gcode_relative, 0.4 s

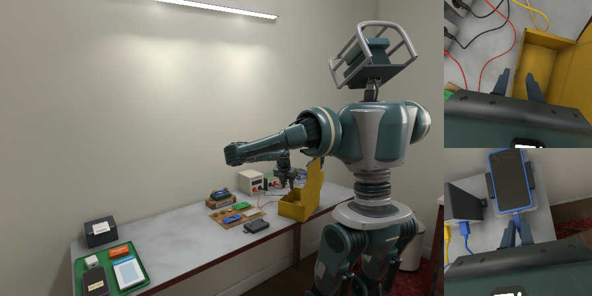R 673 -241 45, 49 12 -86, 26 -97 1, 12. L 382 111 121, 21 -31 -93, -83 -55 0, 35. Base. Camera -684 793 629, 93 -29 -23, -30 -95 -4

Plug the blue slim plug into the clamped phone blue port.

T1 G91 G1 X9.5 Y2.1 Z0.4 A0.0 B0.0 C0.0 S0.0
T2 G91 G1 X0.7 Y0.2 Z0.2
